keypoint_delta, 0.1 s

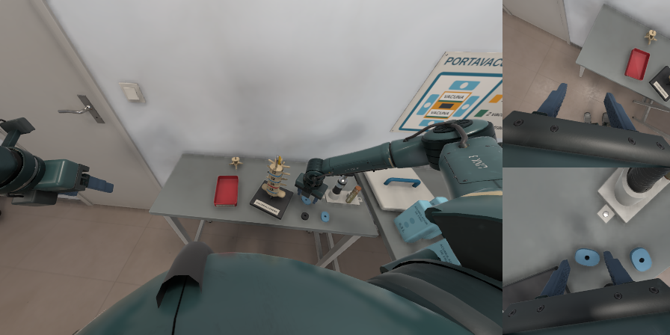R 243 611 415, 12 98 15, 79 0 -62, 60. L -366 307 228, -6 90 43, 99 1 12, 66. Base. Camera 646, 0 72 69, 100 0 0

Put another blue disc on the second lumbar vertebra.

R501517501500500500500500500 L500500500
